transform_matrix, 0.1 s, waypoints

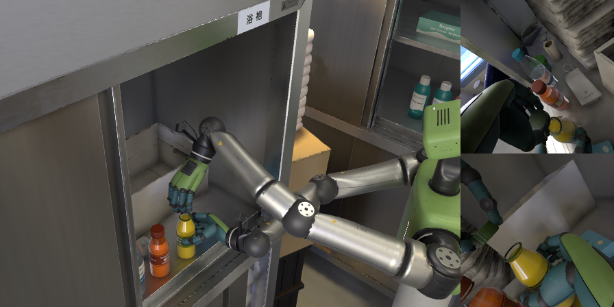R 719 185 1123, 88 41 -24, 42 -91 0, 65, tips 15 7 124, 21 85 125, 4 87 125, -12 88 122, -28 81 109. L 720 190 1236, -1 0 -100, -37 -93 0, 28, tips 15 -24 124, 22 -67 126, 4 -69 125, -12 -62 121, -28 -64 109. Camera 312 1168 2151, 22 -79 -58, -95 -30 3
right matrix: 0.213 0.425 0.880 0.719 0.102 -0.905 0.412 0.185 0.972 0.002 -0.236 1.123; gripper: 0.065; thumb: 0.015 0.007 0.124; index: 0.021 0.085 0.125; middle: 0.004 0.087 0.125; ring: -0.012 0.088 0.122; little: -0.028 0.081 0.109
left matrix: 0.928 -0.373 -0.007 0.720 -0.373 -0.928 0.001 0.190 -0.007 0.002 -1.000 1.236; gripper: 0.028; thumb: 0.015 -0.024 0.124; index: 0.022 -0.067 0.126; middle: 0.004 -0.069 0.125; ring: -0.012 -0.062 0.121; little: -0.028 -0.064 0.109

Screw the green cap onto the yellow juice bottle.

right gripper: 0.056; thumb: 0.015 0.010 0.124; index: 0.021 0.081 0.125; middle: 0.004 0.082 0.125; ring: -0.012 0.083 0.122; little: -0.027 0.076 0.109
left matrix: 0.923 -0.385 -0.006 0.721 -0.385 -0.923 -0.006 0.190 -0.003 0.007 -1.000 1.236; gripper: 0.013; thumb: 0.017 -0.045 0.118; index: 0.020 -0.052 0.121; middle: 0.005 -0.061 0.123
